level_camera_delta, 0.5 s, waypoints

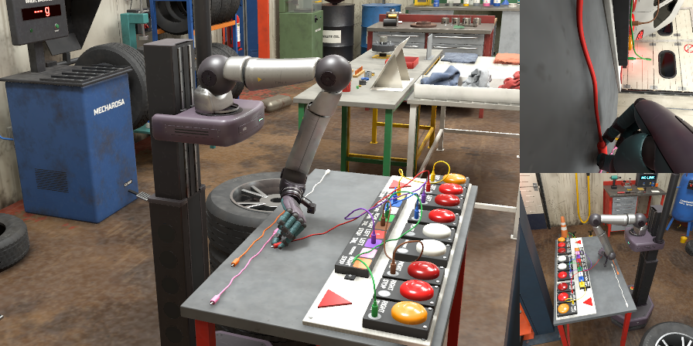R 38 754 1584, -59 63 -51, 55 -15 -82, 1, tips 10 36 125, 15 59 127, 6 44 74, -10 40 66, -21 39 60. Base. Camera 764, -1 33 94, 100 2 0

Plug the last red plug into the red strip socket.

R499482500502500500499t507525490i506472487m500500495r500500495l501500497 B500500500
